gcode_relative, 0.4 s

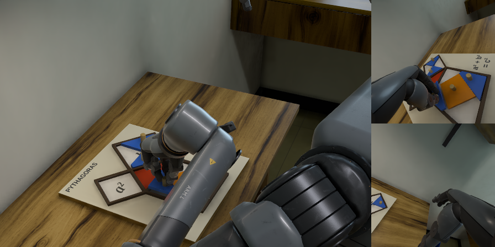R 542 -246 1122, 0 0 -100, 100 0 0, 96, tips 17 -13 122, 29 106 124, 6 107 125, -18 107 121. L 454 57 856, 1 -1 -100, -95 30 -1, 2, tips 17 -38 123, 24 -54 124, 6 -59 124, -13 -42 57. Camera -128 715 1582, 52 -64 -56, -78 -63 0

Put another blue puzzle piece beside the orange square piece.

T2 G91 G1 X-0.5 Y-0.5 Z-8.7 A-0.1 B-0.3 C0.1 S0.0
